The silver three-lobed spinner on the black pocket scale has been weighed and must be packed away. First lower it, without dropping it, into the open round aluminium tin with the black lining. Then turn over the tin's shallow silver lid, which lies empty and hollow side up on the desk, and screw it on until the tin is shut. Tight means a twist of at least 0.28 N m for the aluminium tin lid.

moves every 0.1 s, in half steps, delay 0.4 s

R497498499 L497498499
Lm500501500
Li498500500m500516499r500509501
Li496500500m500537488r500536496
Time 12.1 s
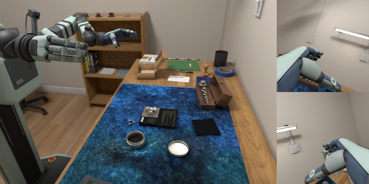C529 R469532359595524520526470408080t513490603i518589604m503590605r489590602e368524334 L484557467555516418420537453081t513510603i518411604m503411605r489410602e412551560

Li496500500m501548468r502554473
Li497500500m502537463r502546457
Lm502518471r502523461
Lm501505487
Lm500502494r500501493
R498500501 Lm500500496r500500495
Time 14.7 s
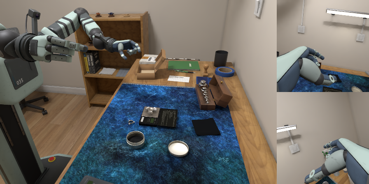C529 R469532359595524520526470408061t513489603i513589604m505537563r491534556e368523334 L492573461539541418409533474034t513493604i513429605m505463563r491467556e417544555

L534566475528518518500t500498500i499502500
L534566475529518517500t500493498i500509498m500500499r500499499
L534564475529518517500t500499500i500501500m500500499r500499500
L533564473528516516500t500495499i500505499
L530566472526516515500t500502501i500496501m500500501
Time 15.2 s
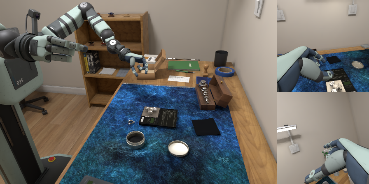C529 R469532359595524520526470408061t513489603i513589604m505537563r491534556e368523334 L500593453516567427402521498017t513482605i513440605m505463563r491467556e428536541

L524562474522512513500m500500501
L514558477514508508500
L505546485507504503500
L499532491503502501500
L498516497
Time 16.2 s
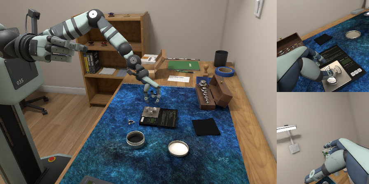C529 R469532359595524520526470408061t513489603i513589604m505537563r491534556e368523334 L510623443490587451402500521015t513479605i513441605m505463563r491466555e446542512

hold
L498496504
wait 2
L497500499
L497506495500502500500
L494516490500504500500
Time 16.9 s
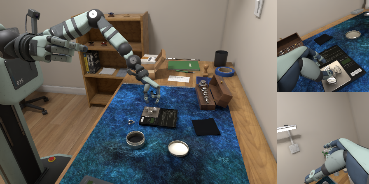C529 R469532359595524520526470408061t513489603i513589604m505537563r491534556e368523334 L510622443490587451402500520015t513479605i513441605m505463563r491466555e446542512

L491524485498506501500
L491528482498506501500
L494530490500504500500
L495526496
L497518499
L498512501
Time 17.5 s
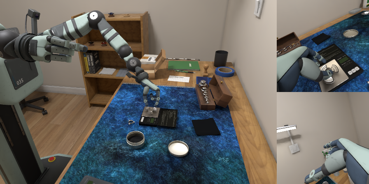C529 R469532359595524520526470408061t513489603i513589604m505537563r491534556e368523334 L509626441488586451403500523015t513479605i513441605m505463563r491466555e447544510

L499506503
hold
hold
Lt499497500i499501500
Lt499494500i499504500
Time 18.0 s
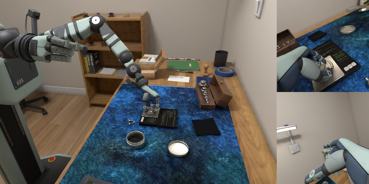C529 R469532359595524520526470408061t513489603i513589604m505537563r491534556e368523334 L508632439487586451403500525015t513479605i513441605m505463563r491466555e448548509

hold
Lt499495500i500505500
Lt499495500i500505500
Lt499495500i500505500
Lt499496500i501506500
Lt500490497i502510497m500500499r500500499
Lt501480492i503519492m500500497r500500497
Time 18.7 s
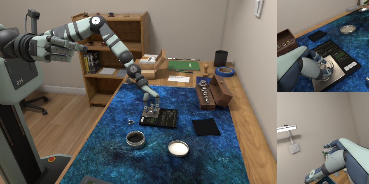C529 R468532359595524520526470408061t513489603i513589604m505537563r491534556e368523334 L508632439487586451403500525008t513475605i512445605m505463563r491466555e448548509

Lt503472486i505525487
Lm500500497
Lt502473487i505525487m500500497r500500498
Lt501480492i503519492r500500498
Lt501484494i503516494m500500497r500500498
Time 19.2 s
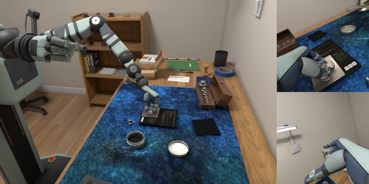C529 R468532359595524520526470408061t513489603i513589604m505537563r491534556e368523334 L508632439487586451403500525002t514471605i513450605m505463562r491466555e448548509

Lt501488496i499512496r500500498
L498500501t503485495i494515494m500500497r500499498
Lt505482494i500519492r500499498
Lt505479492i504521491m500500498r500499498
Lt505477490i503524489m500499498r500499498
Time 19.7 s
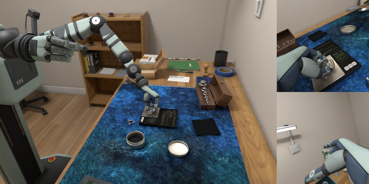C529 R468532359595524520526470408061t513489603i513589604m505537563r491534556e368523334 L508632439487586451403500525001t512470604i521451605m505463557r491466551e448548509

Lt505475488i499527486
L497498499t504480491i504520491m500499498r500499498
L497488499t504479491
L497476499t504482493i503518492
L498458497t503488496i499514495
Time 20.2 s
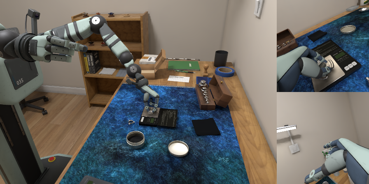C529 R469532359595524520526470408061t513489603i513589604m505537563r491534556e368523334 L508632439487586451403500525002t513470604i513449605m505463554r491464548e448548509

L493448488502502499500t504488496
L485452467505506497500t504486495i497515494
L477466444511508495500t505483494i501518493r500500501e498476459
L471480422516510495500t503480492i503520492
L465490409519512493500t502478490i504522490m500500501
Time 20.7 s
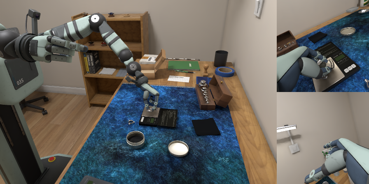C529 R469532359595524520526470408061t513489603i513589604m505537563r491534556e368523334 L508628439487586451403500525003t513471604i518449606m505462552r491463546e447545509

L462492404519512493500t502476489i505524488
L462492404519512493500t502474488i505527487
L461492406518514491500i505527486
L463494413518514491500i505526487
L470502427515510493500
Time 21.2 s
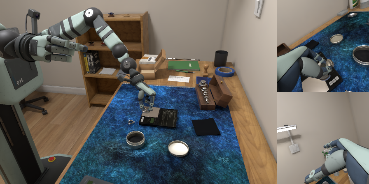C529 R469532359595524520526470408061t513489603i513589604m505537563r491534556e368523334 L501621422487592462406500533002t516470604i513449606m506462552r491463547e446538496

L478510445511506495500
L488512472
L495510491502502499500
hold
hold
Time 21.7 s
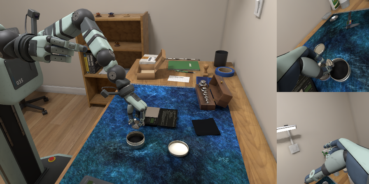C529 R468532358595524520526470408061t513489603i513589604m505537563r491534556e368523334 L491621398490597480410500544002t516470604i513449605m506462553r491463547e441536471

Lt500474488
hold
hold
hold
hold
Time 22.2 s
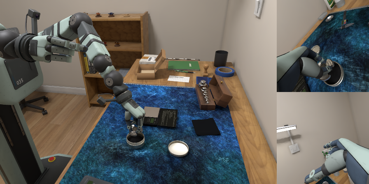C529 R469532359595524520526470408061t513489603i513589604m505537563r491534556e368523334 L490624394490598483411499545002t517470604i513449605m506462553r491463547e440539466

L498508504
L497518502
L497526502
L498528501
L497526502i505527486
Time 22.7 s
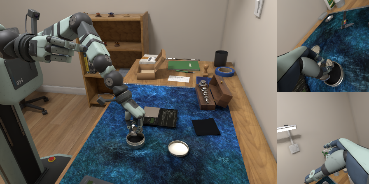C529 R469532358595524520526470408061t513489603i513589604m505537563r491534556e368523334 L490624394491598483411499545002t516470604i513449605m506462553r491463547e440539466

L498522504
L499520503
L498516501
L498512501
L499508503
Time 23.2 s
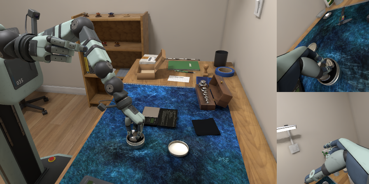C529 R469532358595524520526470408061t513489603i513589604m505537563r491534556e368523334 L489631394490598483411499545002t516470604i513449605m506462553r491463547e441543465

L499502503
hold
Lt499474488
hold
hold
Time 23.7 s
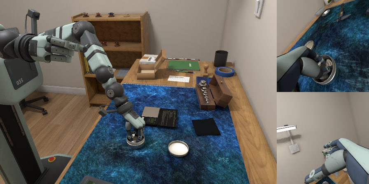C529 R469532358595524520526470408061t513489603i513589604m505537563r491534556e368523334 L489635394490598483411499545002t516470604i513449605m506462553r491463547e442546464

hold
hold
hold
Lt502475489i505526487
L498500504t501488496i502513495
